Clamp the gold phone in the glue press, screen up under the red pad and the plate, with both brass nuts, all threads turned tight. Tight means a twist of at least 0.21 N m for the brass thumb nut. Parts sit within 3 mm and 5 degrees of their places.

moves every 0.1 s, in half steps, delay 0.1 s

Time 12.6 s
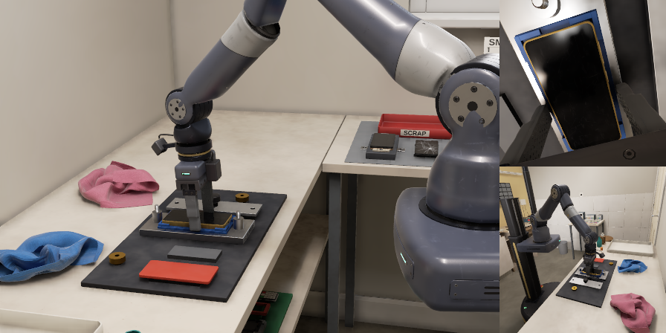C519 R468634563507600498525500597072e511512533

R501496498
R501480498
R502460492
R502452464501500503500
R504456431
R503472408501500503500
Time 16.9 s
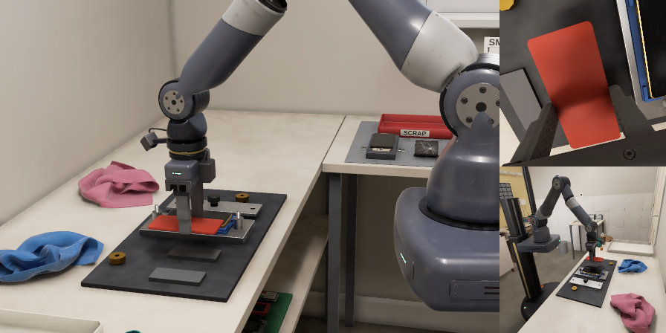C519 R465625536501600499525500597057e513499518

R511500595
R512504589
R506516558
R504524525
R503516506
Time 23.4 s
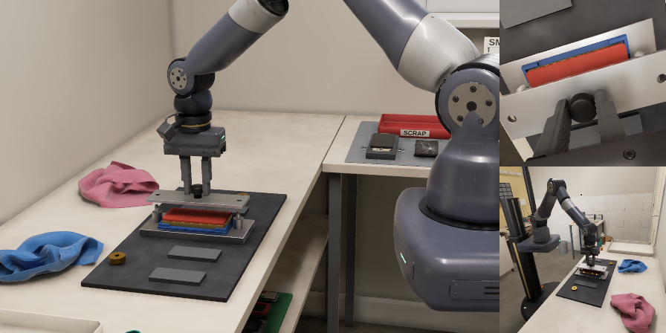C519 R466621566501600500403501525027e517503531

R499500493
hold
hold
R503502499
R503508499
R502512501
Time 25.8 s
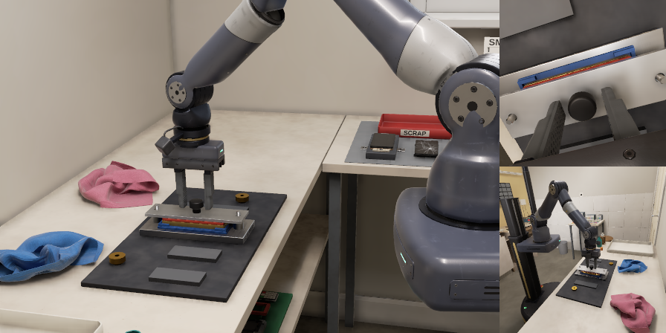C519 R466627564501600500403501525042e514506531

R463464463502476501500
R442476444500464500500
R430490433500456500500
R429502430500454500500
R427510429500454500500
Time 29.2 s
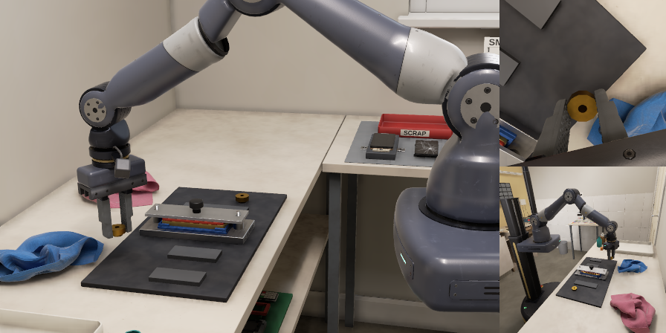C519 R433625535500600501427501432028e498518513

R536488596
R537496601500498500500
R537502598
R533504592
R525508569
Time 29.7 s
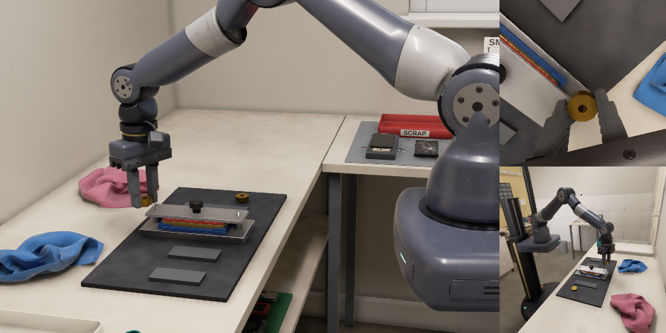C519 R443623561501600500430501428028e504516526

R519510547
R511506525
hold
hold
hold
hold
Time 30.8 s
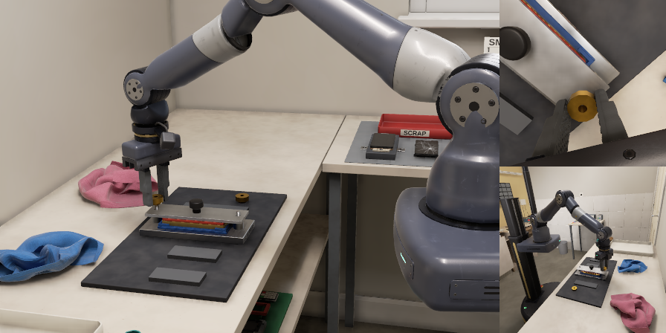C519 R446626569501600500431501428028e506520533

R503508499500508500500
R503504499500550500500
R503500499499594502500
R503500499500614500500
R503500499500618500500
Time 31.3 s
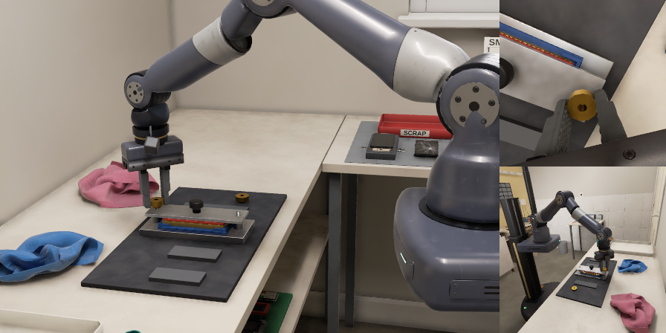C519 R446628569501600500406501467027e505521533

R503500499500620500500
R503500499500618500500
R501500498500618500500
R501500498500620500500
R501500498500620500500
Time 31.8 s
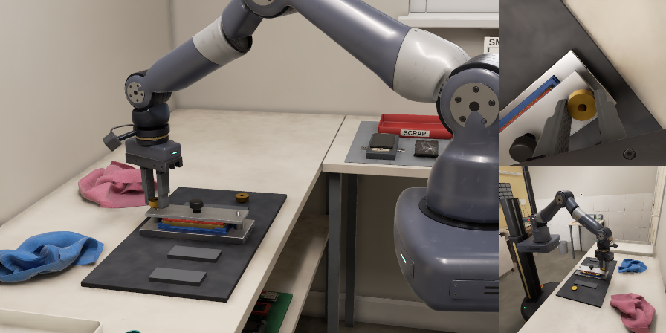C519 R446628569501600500429501570027e505521533

R501500498500618500500
R501500498500620500500
R501500498500620500500
R500500500500618500500
R500500500500616500500
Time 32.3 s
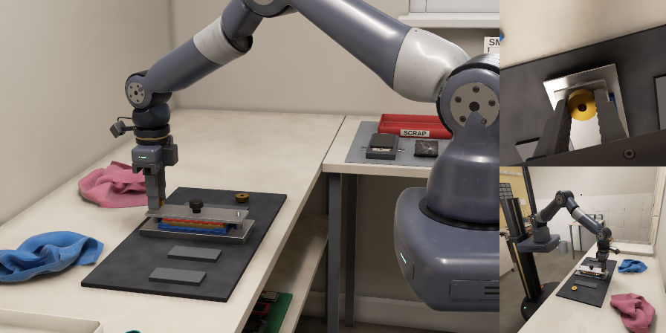C519 R446628569501600500532500595027e505520533

R500500500502620501500
R500500500500620500500
R500500500500616500500
R500500500500618500500
R500500500500618500500
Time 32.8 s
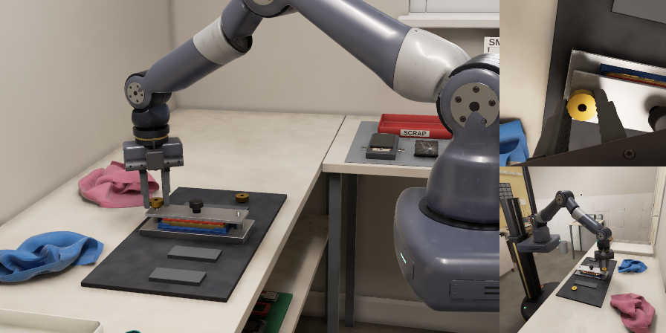C519 R446628569501600500599499512027e505520533

R502500501500618500500
R502500501500620500500
R502500501500620500500
R502500501500618500500
R502500501500620500500
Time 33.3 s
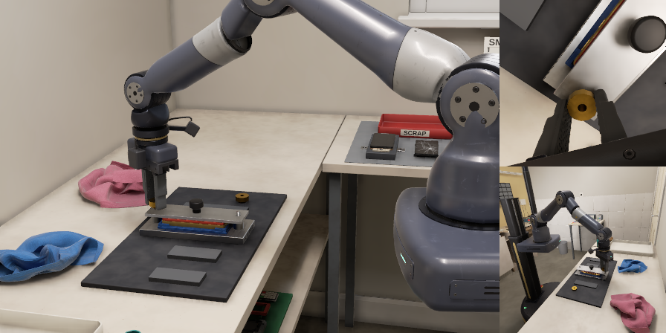C519 R445628569501600500556500417027e505521533

R503500502500620500500
R503500502500612500500
R503500499500568500500
R503500499
hold
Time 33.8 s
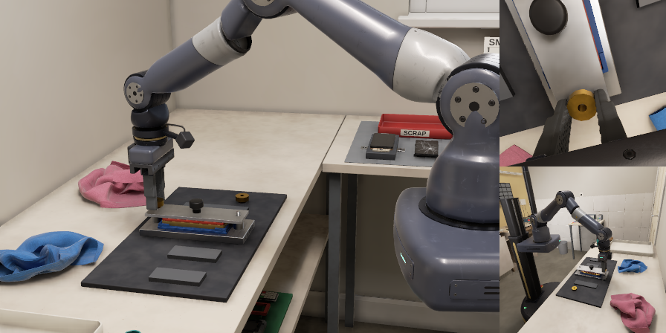C519 R445628569501600501472501404027e505521533

R503500499500500500500
hold
R503500499500500500511
hold
R503500499500490500500
R503498499500450500500
R502496501500408500500
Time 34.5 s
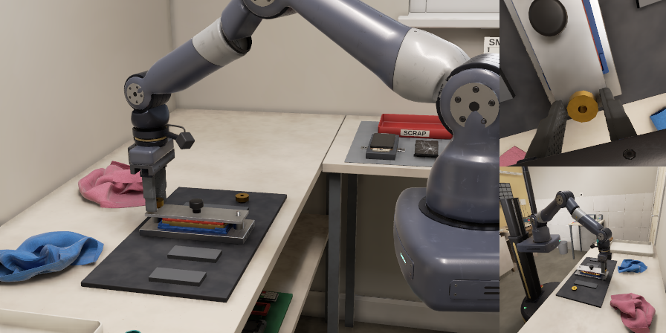C519 R446628569501600500475501403038e505521533

R500496500500386500500
R501498498500382500500
R503498499500380500500
R503498499500382500500
R503498499500380500500
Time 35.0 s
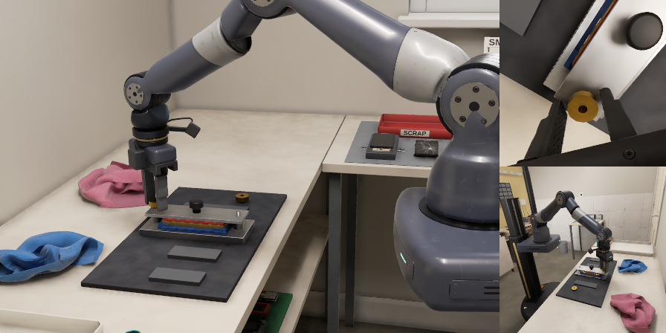C519 R446628569501600500559500419038e505521533

R501498498500380500500
R500496500500382500500
R502498501500380500500
R503498499500382500500
R503498499500382500500
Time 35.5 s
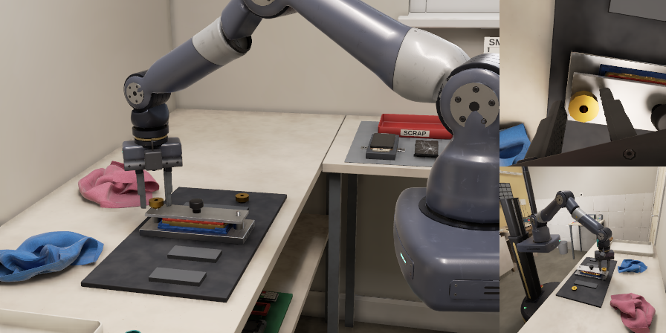C519 R446628569501600501596499530038e505521533

R501498498500382500500
R503498499500382500500
R502498501500382500500
R502498501500382500500
R503498499500382500500
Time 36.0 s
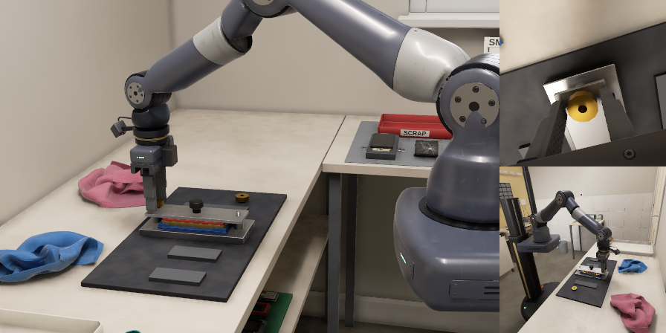C519 R446628569501600500515500599038e505521533

R503498499500384500500
R501498498500384500500
R501498498500382500500
R503498499502380501500
R502498501502382501500
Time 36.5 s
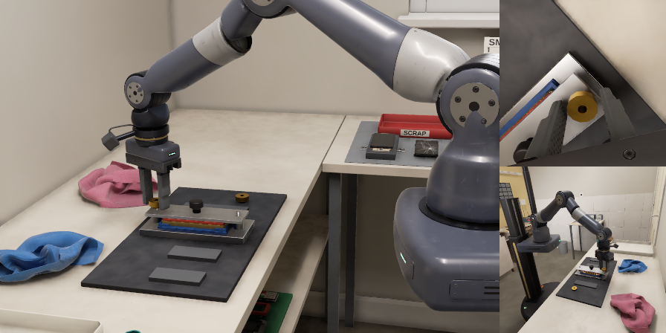C519 R446628569501600500418501557038e505521533

R502498501500384500500
R503498499500390500479
R503498499500432500500
R501498498500486500500
R503498499500546500500
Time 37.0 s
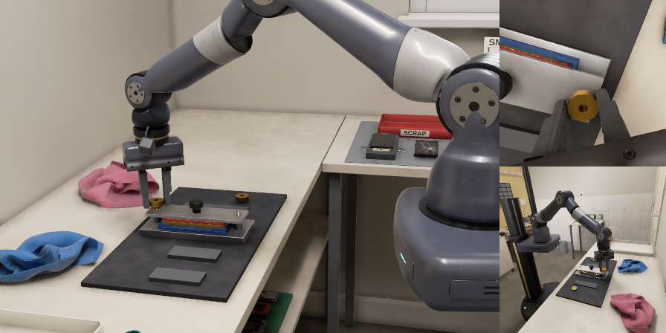C519 R446628569501600500406501466029e505521533

R503498499500594500500
R503498499500614500500
R501498498500620500500
R501498498500618500500
R501498498500618500500
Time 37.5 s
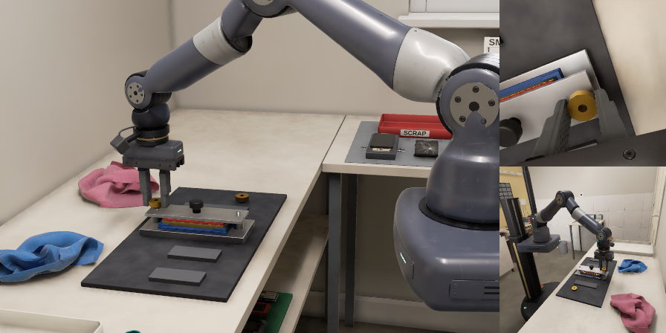C519 R446628569501600500410501543028e505521533

R500498500500618500500
R500498500500618500500
R500498500499620502500
R500498500499620502500
R500498500500620500500
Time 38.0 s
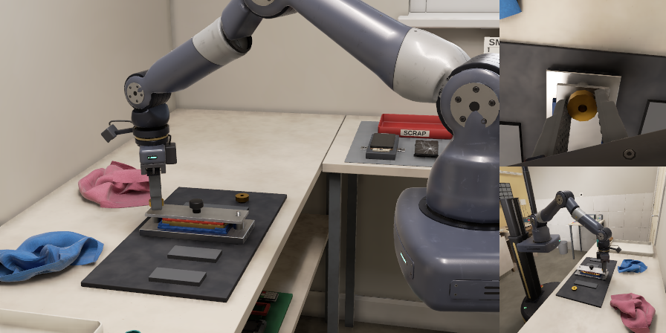C519 R446628569501600500499500600028e505521533

R500498500500618500500
R500498500502620501500
R502498501502618501500
R502498501500620500500
R502498501499620502500
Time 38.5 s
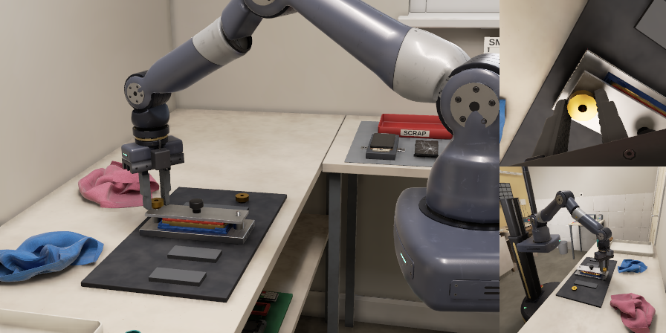C519 R446628569501600500589499545028e505521533

R502498501502618501500
R502498501500618500500
R502498501500618500500
R502498501500620500500
R502498501500618500500
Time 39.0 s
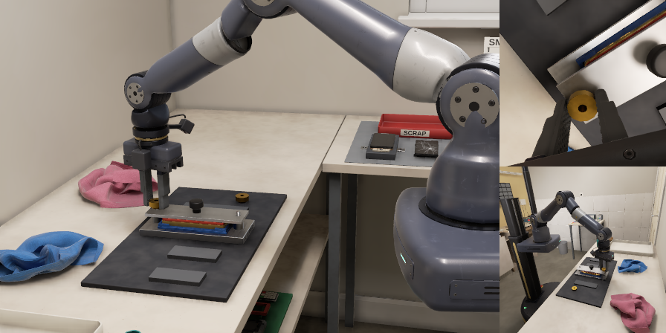C519 R446628569501600500579499439028e505521533

R502498501502620501500
R502498501500620500500
R502498501500610500510
R502498501502568501500
R503498499500524500500
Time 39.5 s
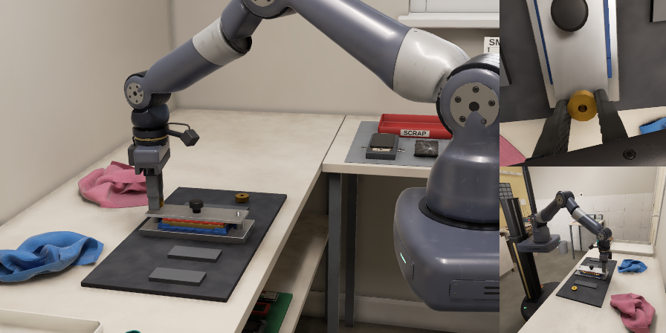C519 R446628569501600500483500401030e505521533

R503498499500504500500
hold
hold
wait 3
R501498498500450500500
R501498498500400500500
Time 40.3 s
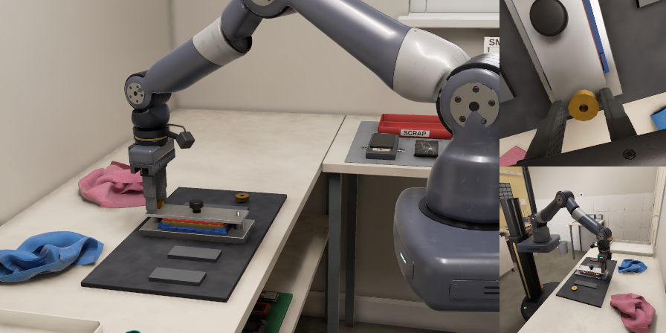C519 R446628569501600500472501404038e505521533

R503500499500382500500
R503500499500382500500
R503498499500384500500
R501498498500384500500
R501498498500380500500
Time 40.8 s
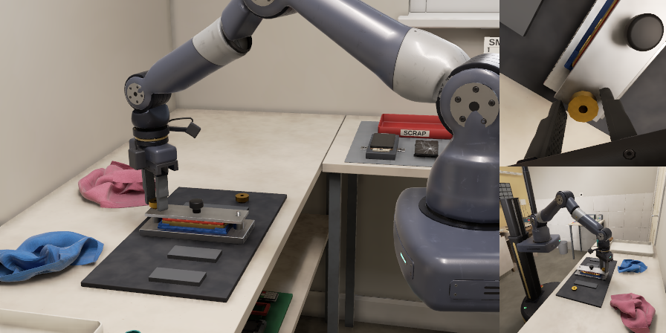C519 R446628569501600500560500420038e505521533

R503498499500382500500
R502498501500380500500
R502498501500382500500
R503498499500380500500
R503498499500382500500
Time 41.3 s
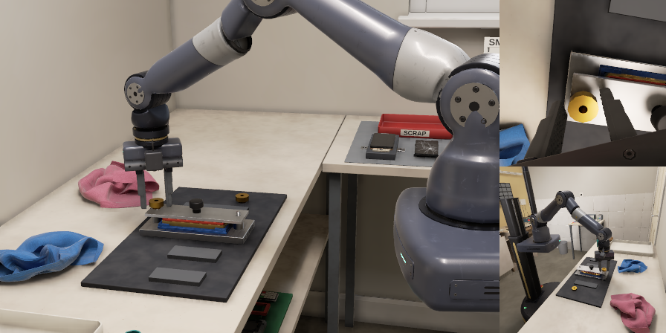C519 R446628569501600500598499519038e505521533

R501498498500382500500
R501498498500382500500
R503498499500382500500
R502498501500382500500
R502498501500380500500
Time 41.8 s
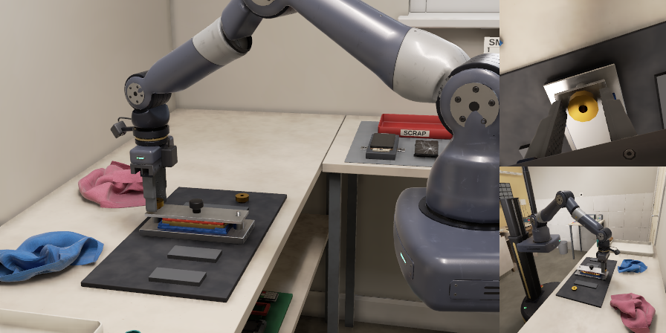C519 R446628569501600500516500599038e505521533

R501498498500380500500
R503498499500380500500
R503498499500380500500
R503498499502382501500
R501498498502382501500
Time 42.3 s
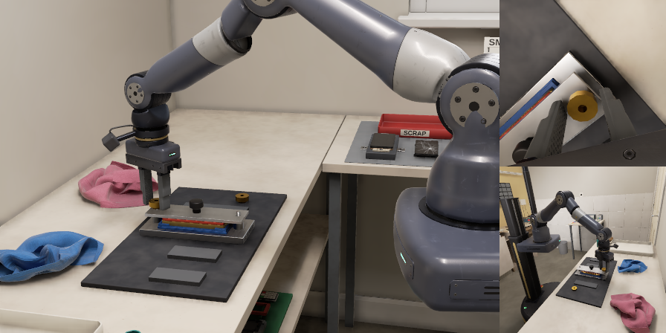C519 R446628569501600500418501557038e505521533

R500498500500382500500
R502498501500392500479
R503498499500432500500
R503498499500484500500
R501498498500546500500
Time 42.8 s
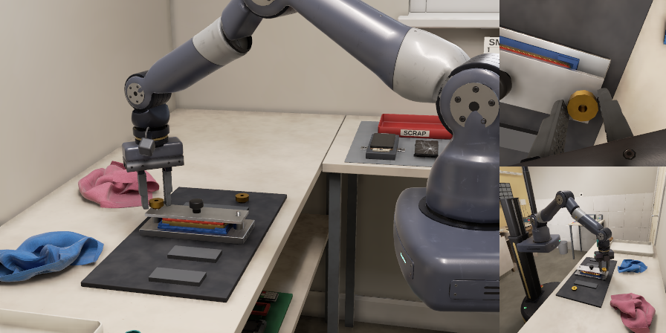C519 R446628569501600500406501466030e505521533

R503498499500594500500
R501498498500614500500
R501498498500618500500
R501498498500618500500
R501498498500620500500
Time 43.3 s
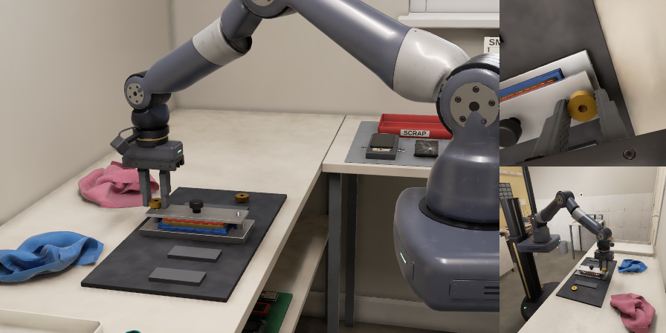C519 R446628569501600500409501542029e505521533

R501498498500620500500
R500498500500620500500
R500498500500618500500
R500498500500620500500
R500498500502618501500
